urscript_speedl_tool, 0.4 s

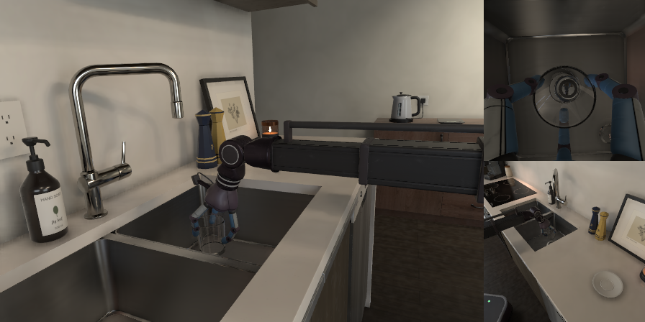R -104 399 827, -34 92 20, 82 19 53, 73, tips 0 -45 146, 39 21 146, -39 22 146. Camera 1232, -1 25 97, 100 5 0

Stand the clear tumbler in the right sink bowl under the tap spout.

speedl(in_tool([-0.035, 0.019, 0.092, 0.00, 0.00, 0.00]), a=5)
rq_move(150)
set_thumb([0.000, 0.000, 0.000])
set_index([0.000, 0.000, 0.000])
set_middle([0.000, 0.000, 0.000])
